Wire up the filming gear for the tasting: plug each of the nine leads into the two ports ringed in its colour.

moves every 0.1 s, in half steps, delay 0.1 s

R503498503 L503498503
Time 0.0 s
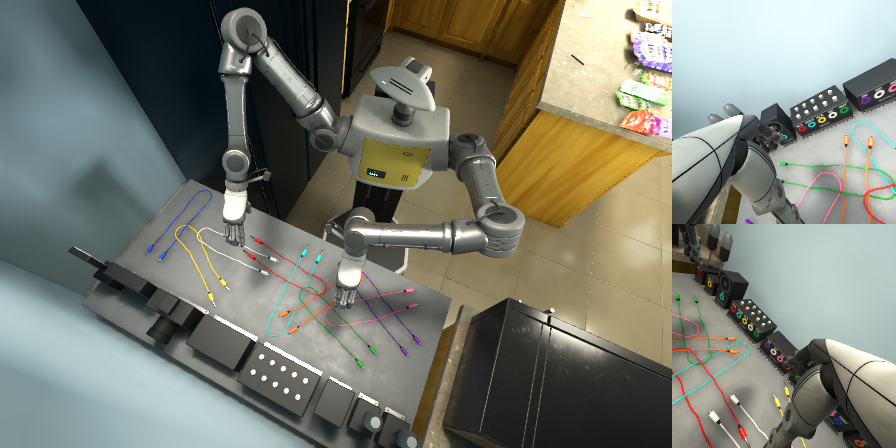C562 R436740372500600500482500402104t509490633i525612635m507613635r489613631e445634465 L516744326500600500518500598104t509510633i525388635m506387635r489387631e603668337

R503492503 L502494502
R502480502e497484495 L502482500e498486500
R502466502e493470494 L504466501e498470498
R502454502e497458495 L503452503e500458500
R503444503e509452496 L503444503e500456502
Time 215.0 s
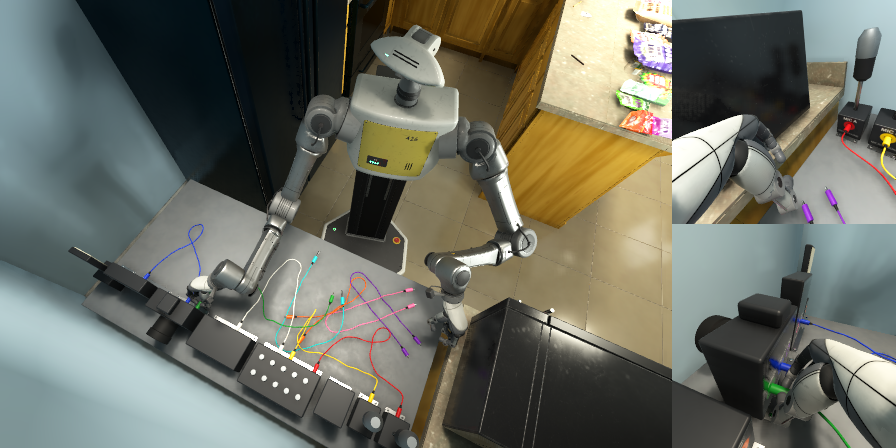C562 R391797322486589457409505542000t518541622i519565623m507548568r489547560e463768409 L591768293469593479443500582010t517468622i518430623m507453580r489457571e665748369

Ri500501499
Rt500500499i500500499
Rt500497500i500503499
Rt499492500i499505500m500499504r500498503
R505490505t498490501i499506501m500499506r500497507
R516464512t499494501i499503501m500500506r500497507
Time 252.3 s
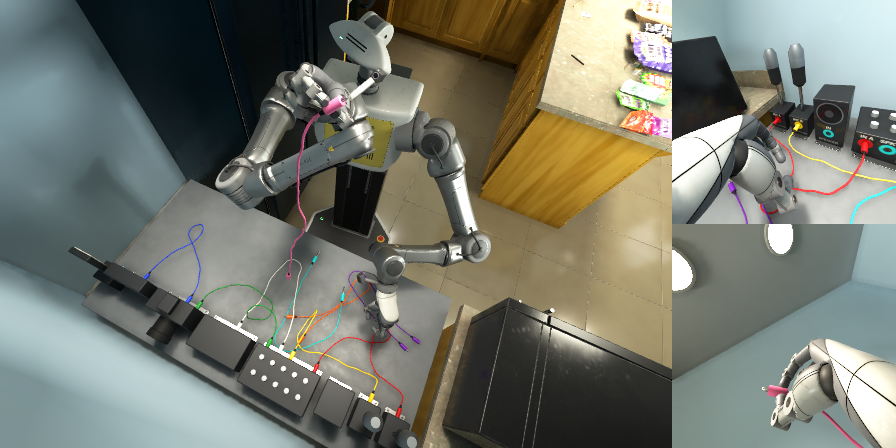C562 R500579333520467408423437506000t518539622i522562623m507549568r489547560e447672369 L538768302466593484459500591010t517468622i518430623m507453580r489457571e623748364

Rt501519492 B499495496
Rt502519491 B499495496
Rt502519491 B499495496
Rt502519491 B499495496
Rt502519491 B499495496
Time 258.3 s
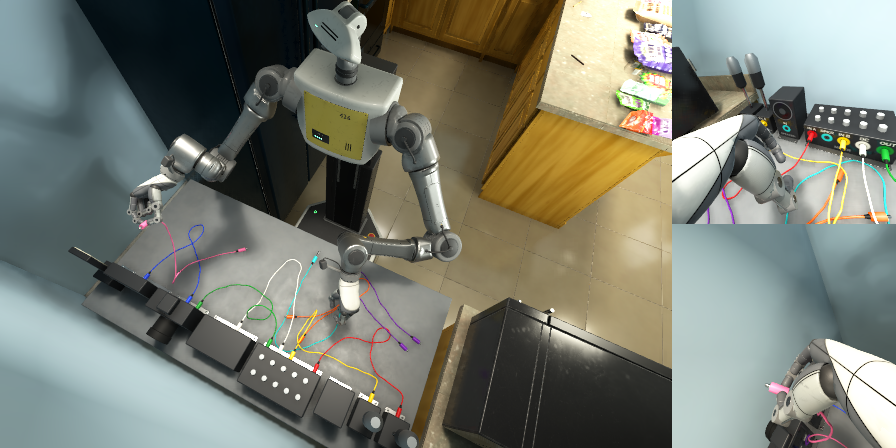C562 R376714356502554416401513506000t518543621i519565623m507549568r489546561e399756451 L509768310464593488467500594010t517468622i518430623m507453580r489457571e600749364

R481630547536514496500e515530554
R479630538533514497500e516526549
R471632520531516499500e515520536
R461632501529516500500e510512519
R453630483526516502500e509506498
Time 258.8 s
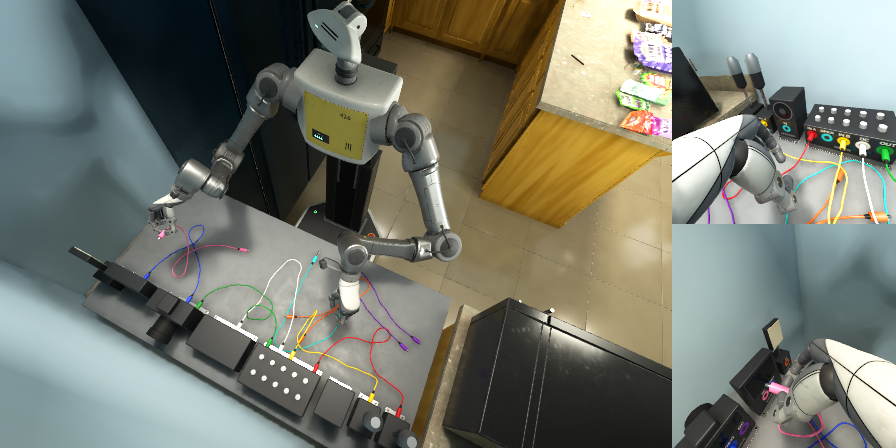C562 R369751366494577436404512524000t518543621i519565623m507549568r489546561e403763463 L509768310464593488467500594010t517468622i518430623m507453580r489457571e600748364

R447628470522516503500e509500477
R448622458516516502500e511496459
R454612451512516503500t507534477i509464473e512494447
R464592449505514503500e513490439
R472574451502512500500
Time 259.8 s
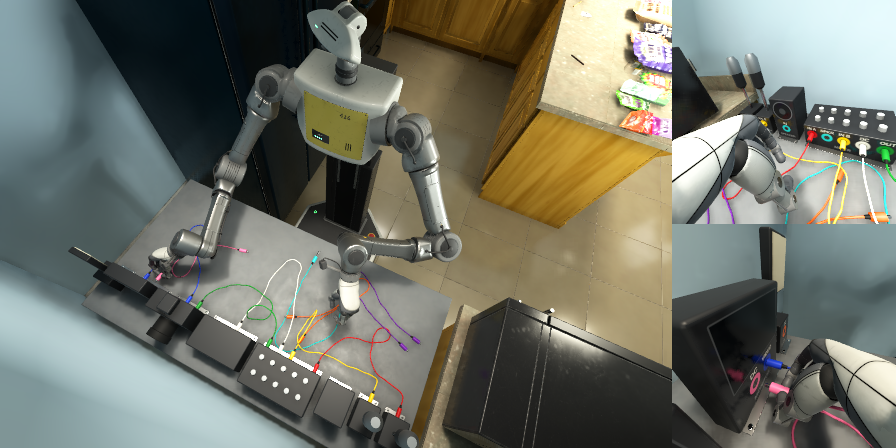C562 R350798348483587453410505543000t518543621i519565622m507549568r489546561e408760445 L509768310464593488467500594010t517468622i518430623m507453580r489457571e600748364

Rt505528483i507469481m500501498r500501498
Rt505523487i506473485m500501497
Rt504518490i505478489r500501498
R500496498t503515492i503481492m500500499
R498496498i503482492m500500501r500500501
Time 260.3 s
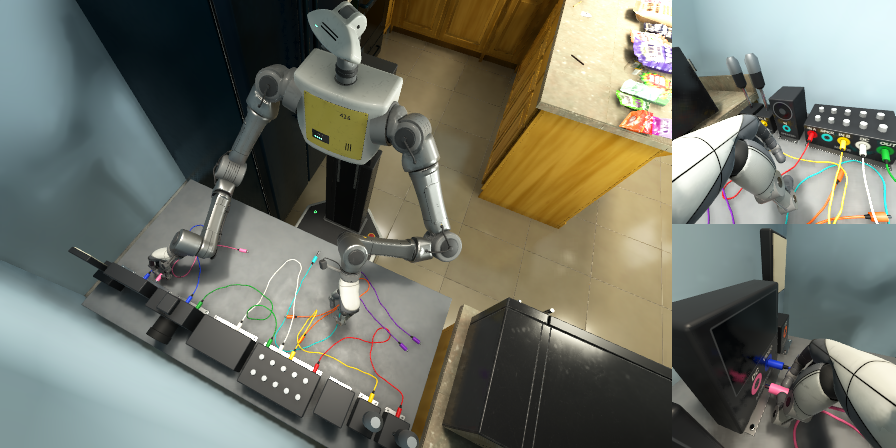C562 R350798348483587453410505543000t518541621i519564623m507550565r489547558e408760445 L509768310464593488467500594010t517468622i518430623m507453580r489457571e600748364

hold
Rt504518491i493485491m500499502
hold
Rt506519490i494485491
Rt506519490i499484491
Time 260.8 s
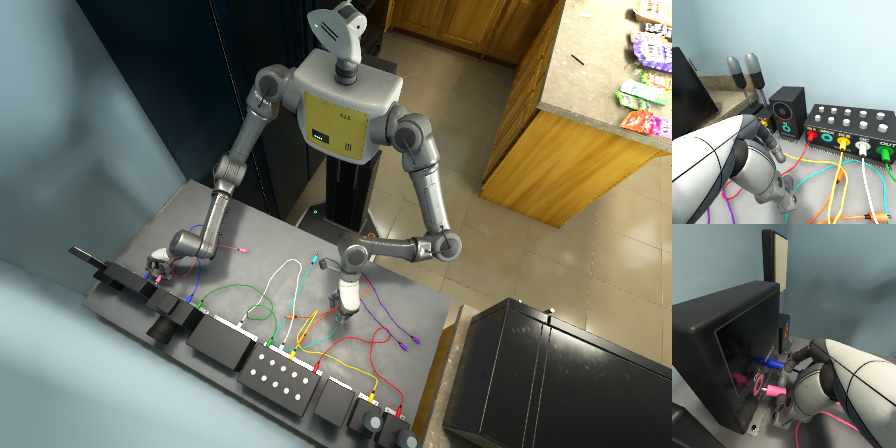C562 R350798347483586453410505543000t518540622i522562623m507549567r489547559e408760444 L509768310464593488467500594010t517468622i518430623m507453580r489457571e600748364

R502498502500500502500t506519491i501485492
R502498502498500502500t506519491i503486493
Rt506519491
Rt506519491
Rt506519491i502485492
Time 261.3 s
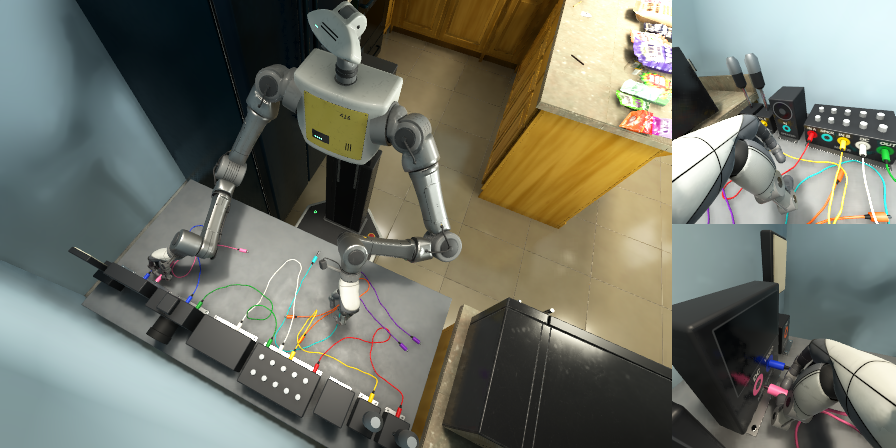C562 R350798348482586452410505543000t518540622i520562623m507549567r489547559e409760445 L509768310464593488467500594010t517468622i518430623m507453580r489457571e600748364

Rt506519491r500499501
Rt506519491
Rt506519491i503485493
Rt506519491
Rt506519491
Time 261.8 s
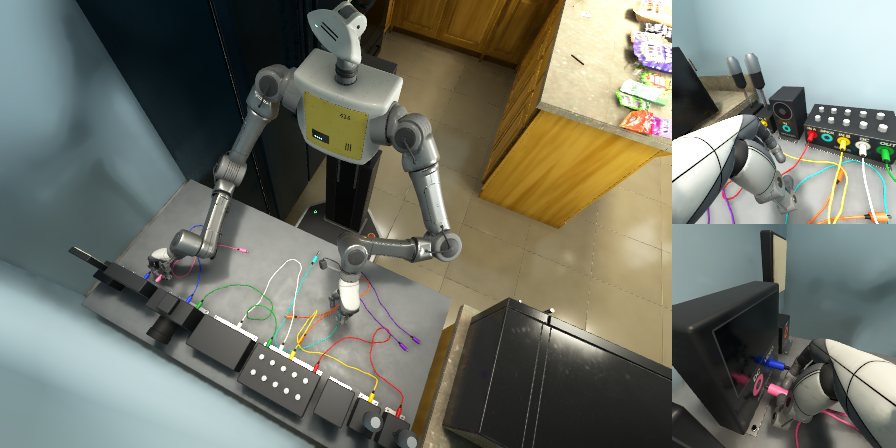C562 R350798348482586452410505543000t518540622i519562623m507549567r489546560e409760445 L509768310464593488467500594010t517468622i518430623m507453580r489457571e600748364

Rt506519491
Rt505519491i502485492
Rt505519491
Rt506519491
Rt506519491
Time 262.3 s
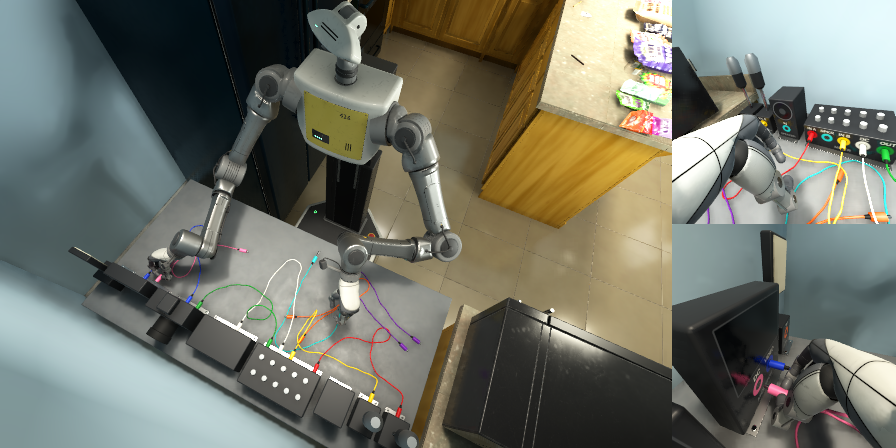C562 R350798348482586452410505543000t518540622i519562623m507549567r489546560e408760445 L509768310464593488467500594010t517468622i518430623m507453580r489457571e600748364

Rt506519491
R500498502502498498500t506519491
R498496502507492497500t506519491
R496494499511490496500t506519491
R497496497512490494500t506519491
R497496497507492495500t505519491
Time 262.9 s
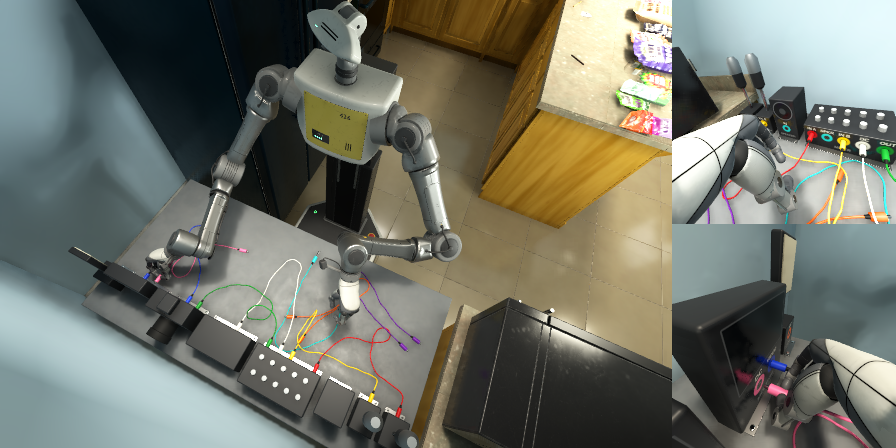C562 R349797347488590457408505538000t518540622i519562623m507549567r489546560e407758443 L509768310464593488467500594010t517468622i518430623m507453580r489457571e600748364

R497496497t505519491
R499498496t505519491
R499498496t505519491
R497498495t505519491
R495498493t505519491
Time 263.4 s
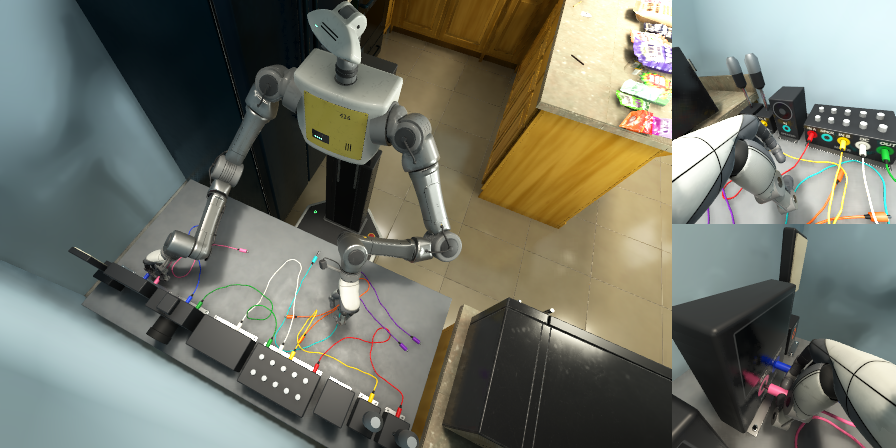C562 R348797346489590458407506536000t518540622i519562623m507549567r489546560e406757442 L509768310464593488467500594010t517468622i518430623m507453580r489457571e600748364

R497498493t505519491
Rt505521490i503483491
Rt506525487i505479488
R501498496t506528484i504475484
Rt507532481i503470478
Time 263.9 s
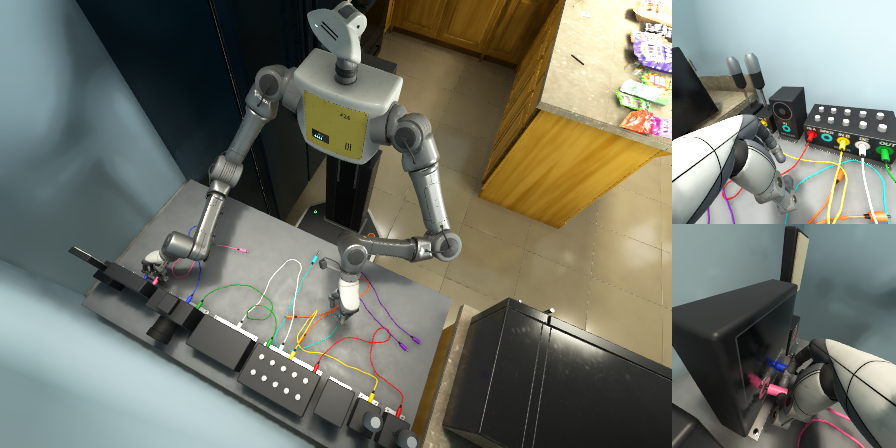C562 R347797345489590458407506537000t518541622i521563623m507549567r489546560e406756441 L509768310464593488467500594010t517468622i518430623m507453580r489457571e600748364

Rt507534478i507469477
R500496498t508537475i508467474
R499496496
R496496491
R495496485t508537475
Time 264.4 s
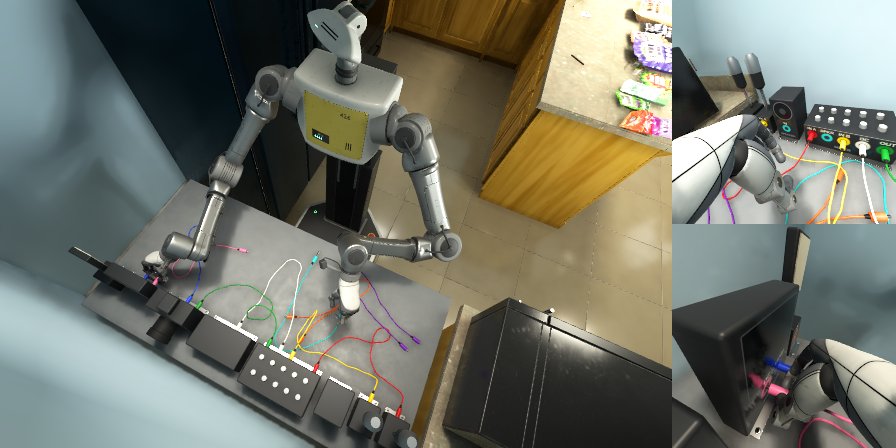C562 R347797344489590458407506536000t518541622i519563623m507549567r489546560e406756440 L509768310464593488467500594010t517468622i518430623m507453580r489457571e600748364

R493498484
R493498486
Rt505536476i509465472
Rt505536476
R494498488t505536476
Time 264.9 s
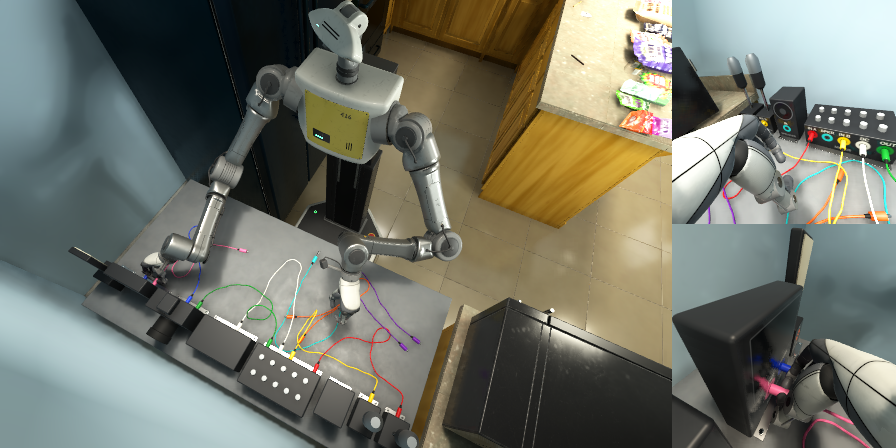C562 R347797343489590458407506536000t518541622i519563623m507549567r489546560e406755438 L510768311464593487467500594010t517468622i518430623m507453580r489457571e600748364

Rt505536476
R494498490t505536476
R497498497t505536476
R499498504t505536476
R501498506t505536476
R503498507t505536476e493498505
R503498507t505536476
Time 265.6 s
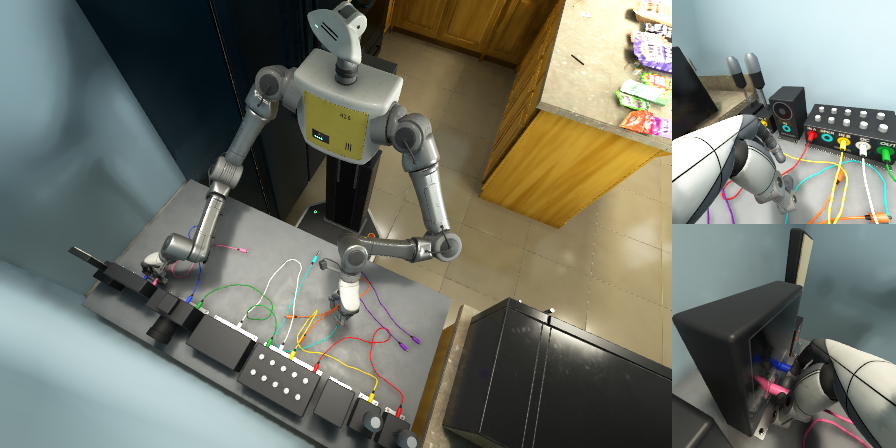C562 R347797343489590458407506536000t518541622i519563623m507549567r489546560e406756439 L509768310464593488467500594010t517468622i518430623m507453580r489457571e600748364

Rt504531481i508468477r500501499
Rt503529483i507470479
Rt504532480i508467476 L502498502
Rt505536476i509465472
Rt505536476
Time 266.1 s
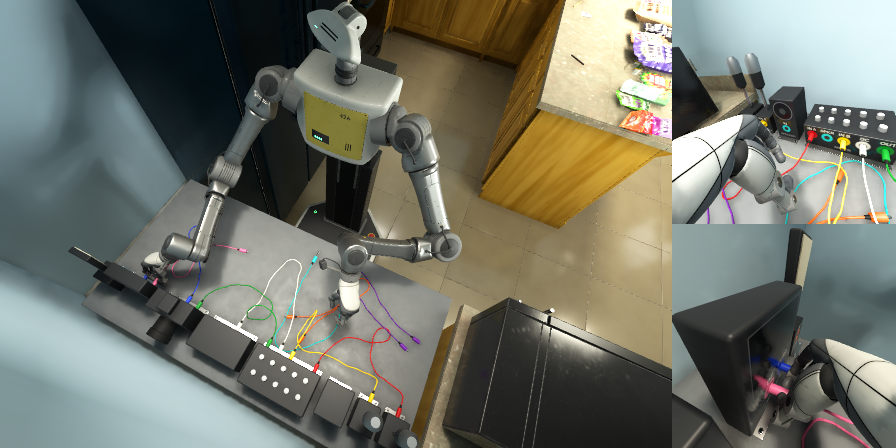C562 R348797344489590458407506536000t518542622i519564623m507549567r489547559e405755440 L509768310464593488467500594010t517468622i518430623m507453580r489457571e600748364

Rt505536476
R502498502t505536476r500499501
Rt505535476
Rt505535476
Rt505535476
R502498502t505535476
Rt505535476
Rt505535477
Rt505535477
Rt503526485i506472482
R501498506t501508496i502491496
R500498508498500502500t500499500i500501500
hold
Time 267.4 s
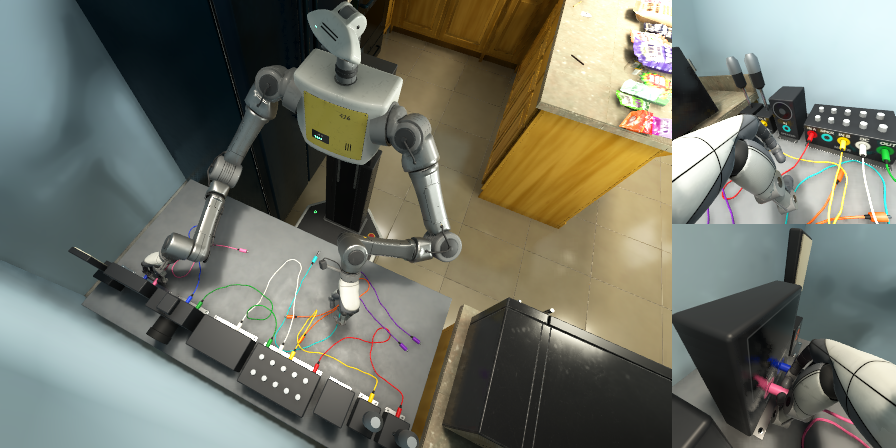C562 R348797344489590457407506536000t518541622i519564623m507549567r489546560e405756441 L509768310464593488467500594010t517468622i518430623m507453580r489457571e600748364

Rt500499500i499501500
Ri500501500
Rt500497500i500503500
Rt499492500i499506500m500499504r500499503
R501492504t499491500i499506501m500499506r500499506
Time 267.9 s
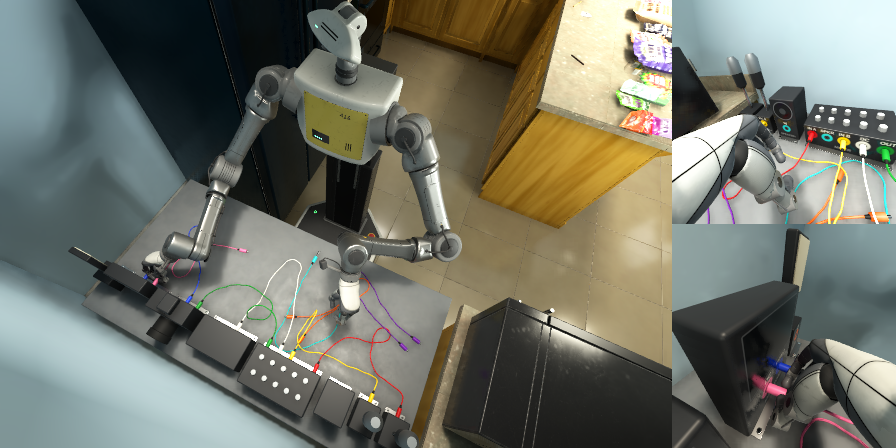C562 R348797344488590457407505536005t517537622i519567623m507548568r489546561e405756441 L509768310464593488467500594010t517468622i518430623m507453580r489457571e600748364

R507464516t499494500i499506501m500500508r500499506
R513438532502504500500t500499500i499505501m500500507r500499506
R524434548504518499500i500501500m499500506r500499505
R534444561504534499500i500498500m499499504r500499504
R540446570506546501500i500496500e520510492
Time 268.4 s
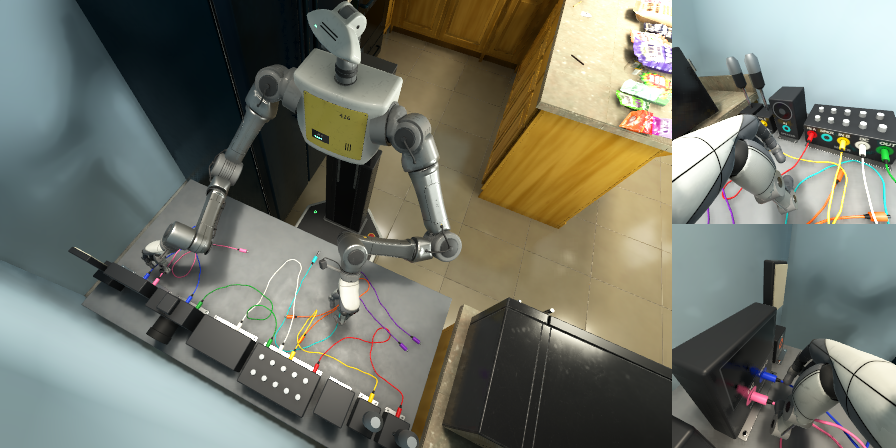C562 R351785352485590460411505545013t517532622i518573624m507547578r489544570e405757444 L509768310464593488467500594010t517468622i518430623m507453580r489457571e600748364

R542448577508554500500m500500502r500499501
R541448575508554500500e571520456
R538448570506550499500e636530422
R538458568509544498500i500499500e652518415
R537468564509536498500e622500431
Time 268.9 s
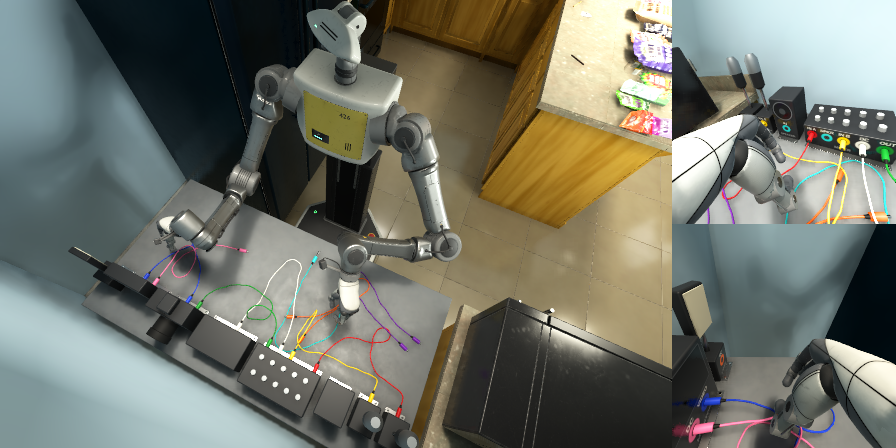C562 R361771372470592474440503580010t517532622i518570624m507547580r489543571e422763436 L509768310464593488467500594010t517468622i518430623m507453580r489457571e600748364

R522480540506522501500e566494459
R506494518
hold
hold
hold
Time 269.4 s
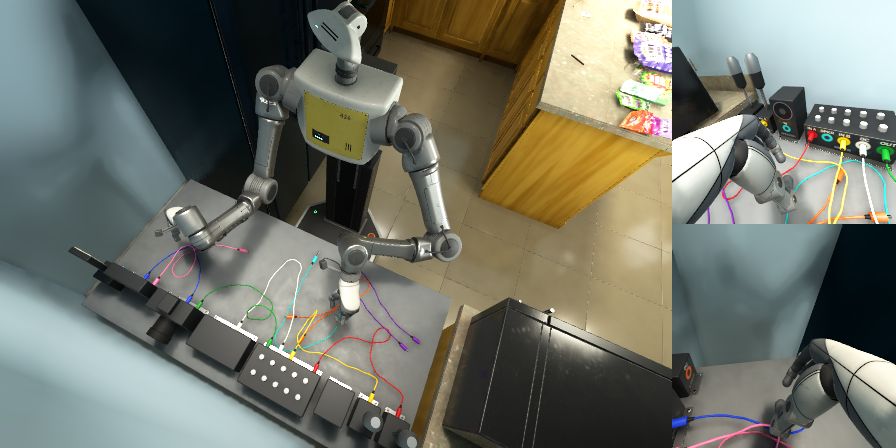C562 R365768380467593481451500587010t517532622i518570624m507547580r489543571e439764428 L509768310464593488467500594010t517468622i518430623m507453580r489457571e600748364

B499504493
R502498502 B497512481
B495521466
R506496501500500500500 B494528453
B493535443
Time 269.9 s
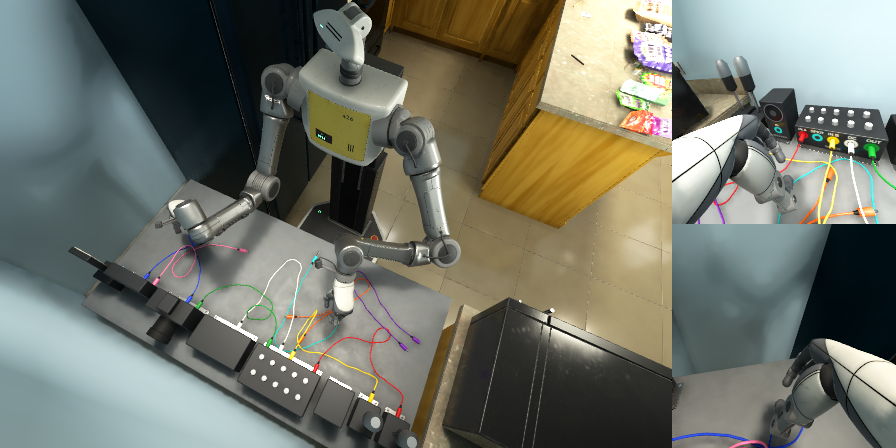C562 R365768393466593485460500592010t517532622i518570624m507547580r489543571e443764433 L502768310463593491476500597010t517468622i518430623m507453580r489457571e598748355

B492540436
R502498500 B491542430
B491543428
B492542430
B493539435
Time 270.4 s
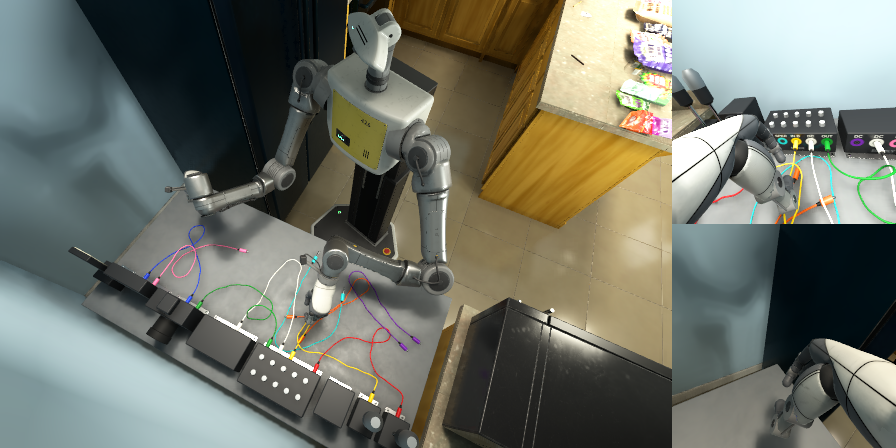C562 R371768425463593493482500598010t517532622i518570624m507547580r489543571e455764445 L485768313462593500499500600010t517468622i518430623m507453580r489457571e590748336

B493534444
B494528455
B496520467
B497511481
hold
